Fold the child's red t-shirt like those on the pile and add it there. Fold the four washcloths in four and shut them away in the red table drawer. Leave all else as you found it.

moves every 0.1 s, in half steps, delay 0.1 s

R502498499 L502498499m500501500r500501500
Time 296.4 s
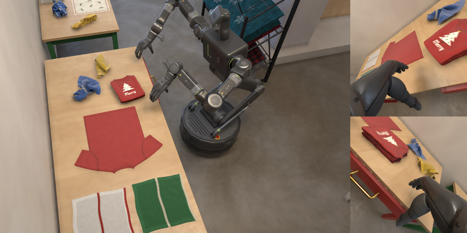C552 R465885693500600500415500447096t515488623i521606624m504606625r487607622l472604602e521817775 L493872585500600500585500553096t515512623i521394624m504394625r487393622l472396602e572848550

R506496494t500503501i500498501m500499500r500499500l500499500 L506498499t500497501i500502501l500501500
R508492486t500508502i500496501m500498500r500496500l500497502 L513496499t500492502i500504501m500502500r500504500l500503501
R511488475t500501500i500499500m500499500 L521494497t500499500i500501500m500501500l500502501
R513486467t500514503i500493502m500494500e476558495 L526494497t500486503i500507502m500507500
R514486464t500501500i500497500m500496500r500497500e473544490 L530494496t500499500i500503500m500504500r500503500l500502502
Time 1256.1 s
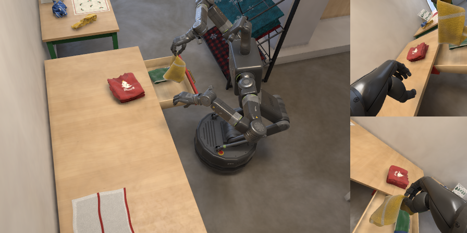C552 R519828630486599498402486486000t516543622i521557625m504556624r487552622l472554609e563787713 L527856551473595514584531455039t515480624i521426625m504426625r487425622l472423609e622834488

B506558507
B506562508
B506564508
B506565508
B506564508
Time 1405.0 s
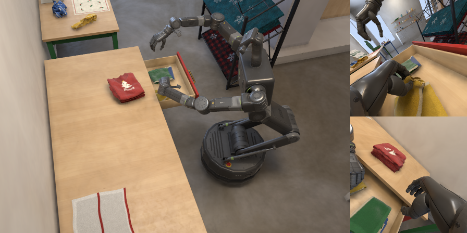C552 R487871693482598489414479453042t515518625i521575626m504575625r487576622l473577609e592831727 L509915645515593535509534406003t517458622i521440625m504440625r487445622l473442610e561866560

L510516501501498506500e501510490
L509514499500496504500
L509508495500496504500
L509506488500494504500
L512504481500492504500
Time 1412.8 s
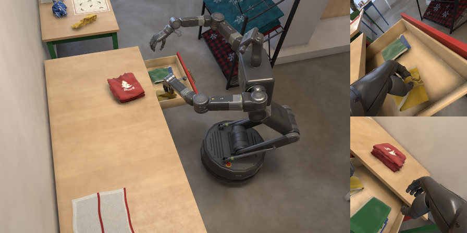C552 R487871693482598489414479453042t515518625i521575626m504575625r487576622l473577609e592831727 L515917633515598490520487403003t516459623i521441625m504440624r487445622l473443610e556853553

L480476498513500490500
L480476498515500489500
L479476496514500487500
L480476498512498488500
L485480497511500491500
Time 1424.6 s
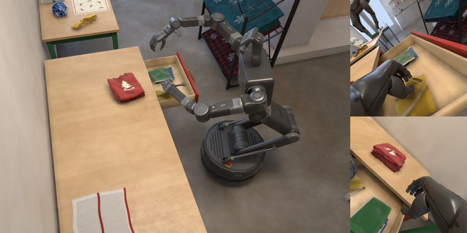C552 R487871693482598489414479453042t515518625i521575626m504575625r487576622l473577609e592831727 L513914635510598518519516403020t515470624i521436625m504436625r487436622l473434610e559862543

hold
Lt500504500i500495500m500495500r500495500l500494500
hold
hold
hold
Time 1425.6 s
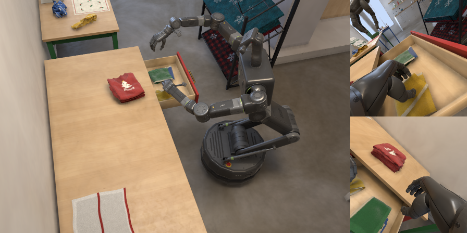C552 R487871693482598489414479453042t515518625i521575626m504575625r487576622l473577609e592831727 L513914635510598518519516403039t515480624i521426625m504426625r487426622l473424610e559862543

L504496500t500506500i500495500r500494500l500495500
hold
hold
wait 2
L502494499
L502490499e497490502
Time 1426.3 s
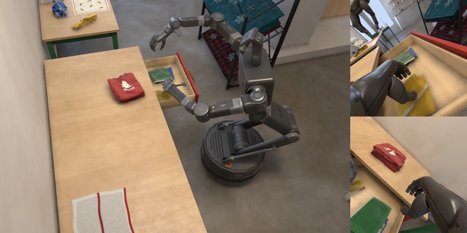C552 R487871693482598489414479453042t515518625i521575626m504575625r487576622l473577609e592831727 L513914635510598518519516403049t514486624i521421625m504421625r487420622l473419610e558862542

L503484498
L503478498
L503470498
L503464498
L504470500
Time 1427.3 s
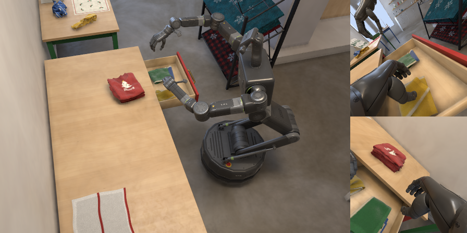C552 R487871693482598489414479453042t515518625i521575626m504575625r487576622l473577609e592831727 L514907635510598518520515403049t515485624i521421625m504421625r487420622l473419610e557857541

L509516495492480507500i500501500m500501500r500504500l500503500
L510520494492476510500t500492499i500504500m500502500r500505500l500505500
L513524495492474510500t500496500i500504500m500504500l500503500e495472487
L513522495491472508500t500497500i500504500r500505500l500503500
L513524495491472508500t500498500i500504500m500504500l500503500
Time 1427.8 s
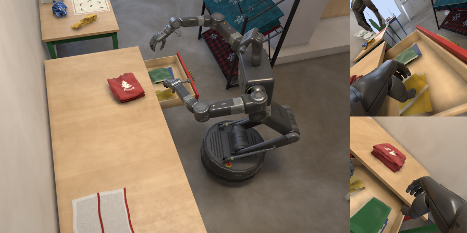C552 R487871693482598489414479453042t515518625i521575626m504575625r487576622l473577609e592831727 L515912634502599512536511407038t515478624i521425625m504425625r488426622l472423610e557854537

L513524495489472509500t500497500i500504500m500504500r500505500
L514524496490472511500i500504500m500504500l500504500
L514524496492472510500t500497500i500504500m500504500r500504500l500504500
L511518496492478507500i500504500m500504500l500504500
L507514496494484506500t500497500m500504500l500503500
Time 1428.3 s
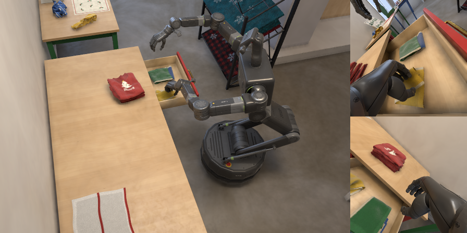C552 R487871693482598489414479453042t515518625i521575626m504575625r487576622l473577609e592831727 L518919633492600503557507418028t515475624i521432625m504431625r488433622l472429610e556851538

L503506498498490504500i500501500m500501500
Lt500492498i500504499m500501499
Lt500501500i500499500m500499500
Lt500496499i500503500m500502500
Lt500503502i500499501m500501501
L502500499t500498500i500501500m499500500
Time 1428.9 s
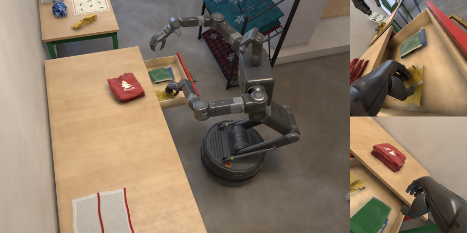C552 R487871693482598489414479453042t515518625i521575626m504575625r487576622l473577609e592831727 L518920633490600501561507421021t515470623i521435625m504434625r488433622l472431610e556852539

L502508499t500502501i500499500m500500501
L503514498
L503518498
L501516497m500500499
L501516497
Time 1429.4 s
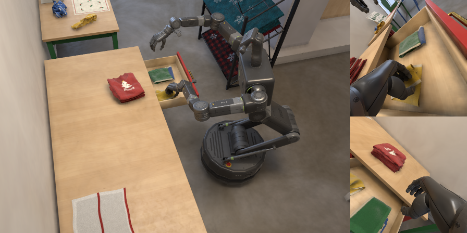C552 R487871693482598489414479453042t515518625i521575626m504575625r487576622l473577609e592831727 L518923633491600501560507421023t515472624i521434625m504434626r488433622l472431610e557855539

L501516497
L502518499
L502514499e501502509
Le498498508
hold
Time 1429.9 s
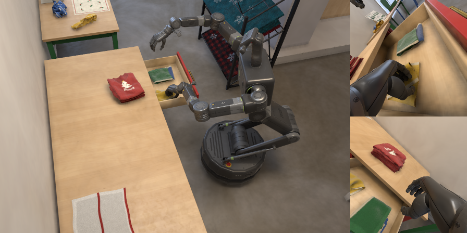C552 R487871693482598489414479453042t515518625i521575626m504575625r487576622l473577609e592831727 L518927633490600501560507421023t515472624i521434625m504434625r488433622l472431610e557857540

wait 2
Lm500500501
Lt500499500i500501500m500501500r500501500l500501500
L502498499t500495499m500501500r500505500l500506500
L500498500501500502500t500498500m500502500r500502500l500503500
L498498501t500497499i500501500m500501500r500505500l500505499
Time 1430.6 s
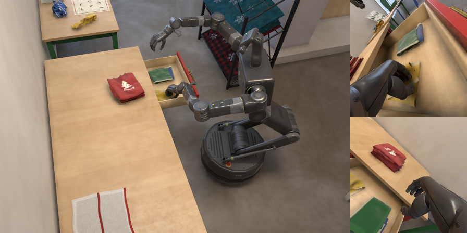C552 R487871693482598489414479453042t515518625i521575626m504575625r487576622l473577609e592831727 L518927633490599501560507421019t515469624i521435625m504435625r488437622l472435610e557856540

L499498503504500502500t500493498i500504499m500502499
Lt500501500i500499500m499500500r500501500l500501500
L500498500504500502500t500498500i500501500m500501500r500501500l500501500
L500498500t500503502i500500501r500499500l500499500
L500498500502500503500t500501500i500499500m500499500r500501500l500501500
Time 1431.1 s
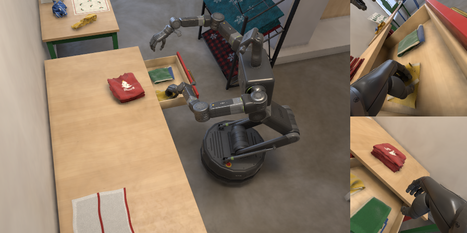C552 R487871693482598489414479453042t515518625i521575626m504575625r487576622l473577609e592831727 L517927634489599504560510421015t515467624i521437625m504436625r488439622l472437609e557857540

L500498500t500495499i500502500m500502500r500502500l500502500
L500498500504500502500t500498500i500504500m500504500l501502500
Li500503501m500504501
L502498499504500502500t500500501i500504500m500504500r500501500l500501500
Lt500497499i500502499m500501500r500504500l500504500
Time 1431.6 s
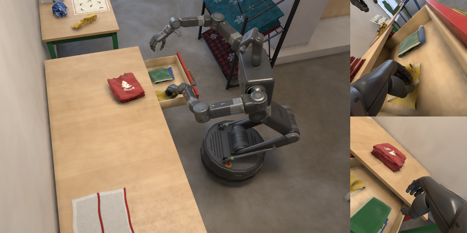C552 R487871693482598489414479453042t515518625i521575626m504575625r487576622l473577609e592831727 L517927634487599506560512421011t515466624i521440626m504440625r488441622l473439609e558858539

Lt501491497i500505498m500502499r500505500l500504500
L502498499503500501500t500499500i500501500m500501500r500502499l500502500
Lt500495499i500503500m500502500r500503499l500502500
Lt501491497i500505498m500503499l500502500
L502496499t499502501i500500501m500501500r500499500l500499500
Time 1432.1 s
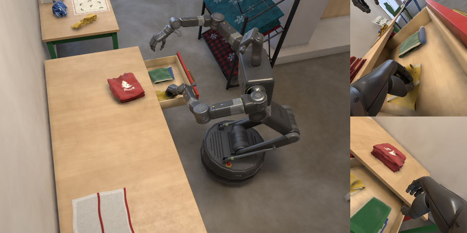C552 R487871693482598489414479453042t515518625i521575626m504575625r487576622l473577609e592831727 L517927634486599507560514421000t516458622i521445624m504443625r488446621l472444609e558859538

Lt500503501i500499500r500501500l500502500
Lt500497499i500503499m500501500
Lt501487495i500507497m500504498r500503500l500503500
Lt501487495
hold
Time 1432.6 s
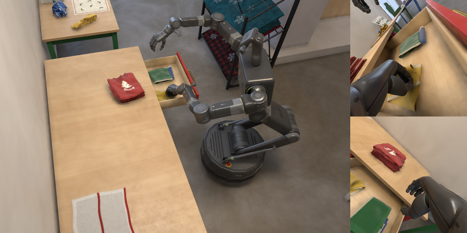C552 R487871693482598489414479453042t515518625i521575626m504575625r487576622l473577609e592831727 L517927634486599507560514421000t515454621i521446624m504446623r488448621l472446609e558859538

L502496499t500507503i500498501m500499502r500502500l500502500
Lt500504503i500501501m500501502r500504500l500505500
Lt500502503m500502502r500504500
Lt500498501i500503501m500504501r500503500
Lt500495500i500504500m500505500
Lt500495500i500505500m500506500
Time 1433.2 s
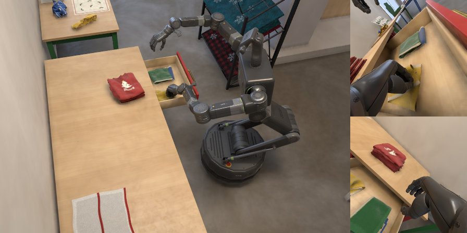C552 R487871693482598489414479453042t515518625i521575626m504575625r487576622l473577609e592831727 L517927634486599507560514421000t515458625i522447626m504448626r487452621l472451609e558859538

Li499505498m500503499
Lt501491497i499506498m501503498
Lt502482494i499511496m501506497
Lt502478492i499513496m501507497
Li498513495
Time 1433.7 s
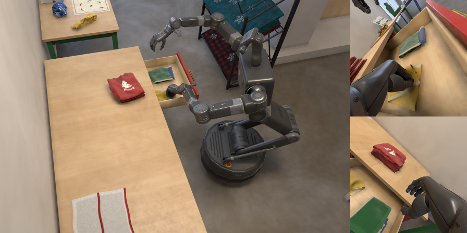C552 R487871693482598489414479453042t515518625i521575626m504575625r487576622l473577609e592831727 L517927634486599507560514421000t515455625i523449626m504452626r487453621l472451609e558859538

hold
Lt503480492i497512495
hold
L502490499t503482493i499511496m500505497l500499500
L502478499t502492496i500503498m500500498r500496500l500496500
L501470497t502500499i501497501m500497499r500495500l499495500
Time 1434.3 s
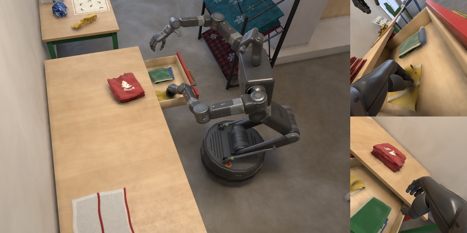C552 R487871693482598489414479453042t515518625i521575626m504575625r487576622l473577609e592831727 L517925634486599507560514421000t514456625i521450626m504452626r488452621l472450609e558858538

L501470497t501509499i500494500m500493499r500489501l500489501
L502476499t501504500i500494501m500495500r500495500l500495500
L502482499t501508500i500493500m500491501r500492500l500494500
L500490500t501502500i500497499m500496500r500498500l501498500
L497492502t500507500i500494499m500493500r500493500l500493500
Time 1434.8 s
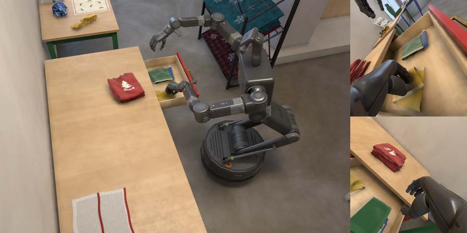C552 R487871693482598489414479453042t515518625i521575626m504575625r487576622l473577609e592831727 L517920634486599507560514421007t515464624i521442626m504442625r487441622l472440609e557856537

L496492505t500503500i500497500m500497500r500498500l501497500
L494492506t500508500i500492500m500493500r500493500l500492500
L494494506t500504500i500496500m500497500r500497500l500496500
L492496507t500508500i500492500m500492500r500492500l500492500
L494496506t500507500i500494500m500493500r500494500l500494500
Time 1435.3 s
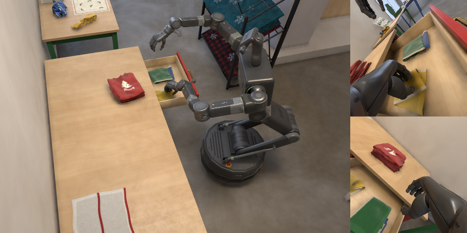C552 R487871693482598489414479453042t515518625i521575626m504575625r487576622l473577609e592831727 L515919636486599507560514421022t515472624i521434625m504435625r487434622l472432609e557855539

Lr500495500
Lm500498500
Lt500501500
hold
L501500497
L501504497
L502510499
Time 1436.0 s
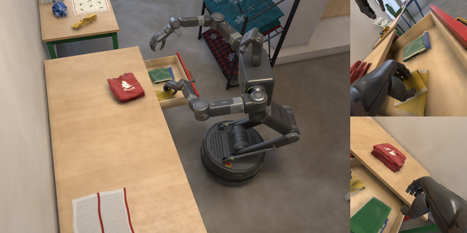C552 R487871693482598489414479453042t515518625i521575626m504575625r487576622l473577609e592831727 L514919637486599507560514421032t515477624i521430625m504429625r487429622l472427609e557855540

L503514498
L503514498
L502514499
L502514499
L502514499
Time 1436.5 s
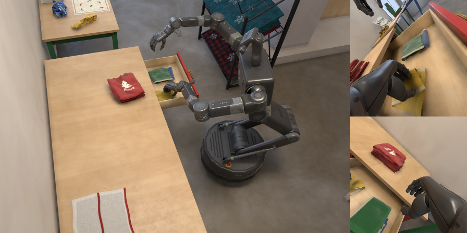C552 R487871693482598489414479453042t515518625i521575626m504575625r487576622l473577609e592831727 L514923637486599507560514421032t515477624i521430625m504429625r487429622l472427609e557858541

L502514499
L502514499
L502512499e500502507
L502506499
hold
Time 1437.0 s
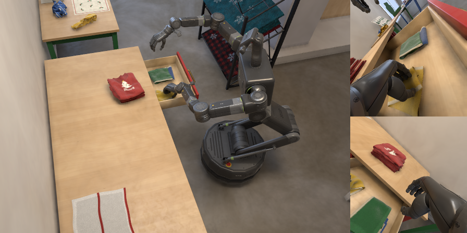C552 R487871693482598489414479453042t515518625i521575626m504575625r487576622l473577609e591831727 L514927637486599507560514421032t515477624i521430625m504429625r487429622l472427609e557859541

Li500499500
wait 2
L503502498t501497499i500501500r500504500l500504500
L504502495t501490498i500504499m500502499r500505500l500505500
L504502495497500499500t501484496i500507498m500504499
Lt501485496i500508498
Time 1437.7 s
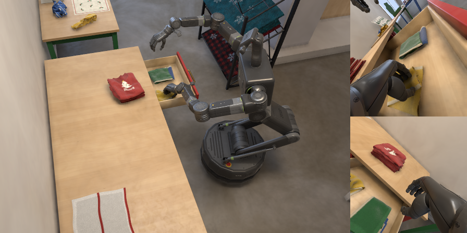C552 R487871693482598489414479453042t515518625i521575626m504575625r487576622l473577609e591831727 L514927636486599507560514421023t515469623i521432624m504431624r487433622l472432609e558859541

L504500495i499507499m500503500r500502500l500502500
L504502495499500498500t501494499m500503500r500502500
L504502495498500497500t501496500i500505500m500503500r500502500l500502500
Lt501496499i500505499m500504499r500503500l500503500
L504502495497500499500t501495499i500506499r500503500
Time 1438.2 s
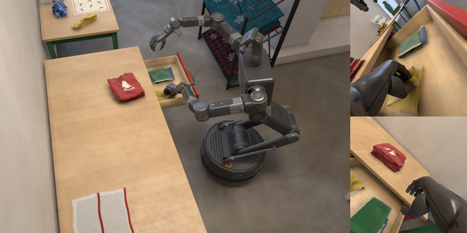C552 R487871693482598489414479453042t515518625i521575626m504575625r487576622l473577609e591831727 L515927636487599506560513421010t516460621i521437624m504434624r487436622l472434610e557859542

L504502495497500499500t501494498i500506498m500504499r500503500l501503500
L504502495
L504502495498500497500r500502500l500502500
Li500506499m500503500
L504502495496500498500
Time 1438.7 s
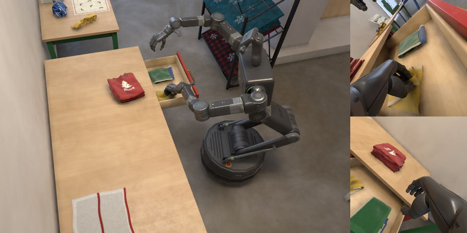C552 R487871693482598489414479453042t515518625i521575626m504575625r487576622l473577609e591831727 L515927636488599505560511421007t516459621i521438624m504436624r487439622l472438609e557858542

hold
L503502494t500493498i500507498m500504499r500502500l500501500
L503504494
Ll500501500
Ll500501500
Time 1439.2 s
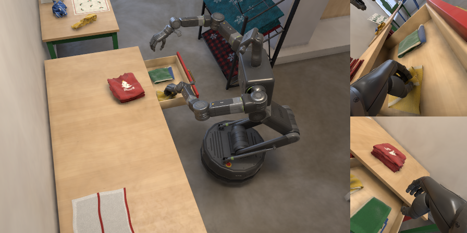C552 R487871693482598489414479453042t515518625i521575626m504575625r487576622l473577609e591831727 L515927636488599504560510420006t516459621i521439625m504438624r487441622l472439609e557857542

L503502494i499507498r500501500
hold
L503502494
Lm501504499
hold
Lt501492497l501501500
Li500508498
L504502495
Lr500501500
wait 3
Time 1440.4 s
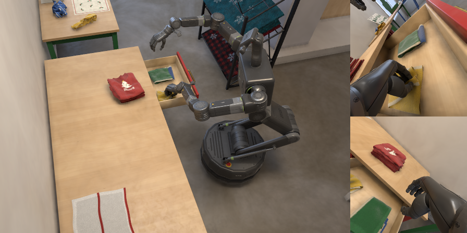C552 R487871693482598489414479453042t515518625i521575626m504575625r487576622l473577609e591831727 L516927635488599503560510420005t516459622i521439625m504439624r487443622l473441609e557857541

L501498495
L500492493
L500486493
L500484493m500503499l500501500
L501482495t501491497
L501482495
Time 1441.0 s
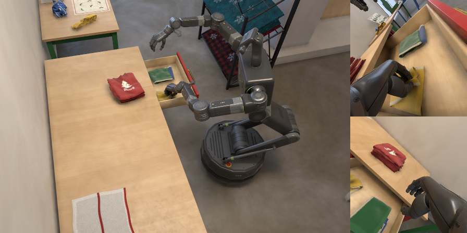C552 R487871693482598489414479453042t515518625i521575626m504575625r487576622l473577609e591831727 L515925634489599503560509421005t516459622i521440625m504440624r487443622l473441609e557856540

L501482495i500507498r500501500
L501484495i500508498m500503499
L501488495
L501492497
Lm500503499l500501500
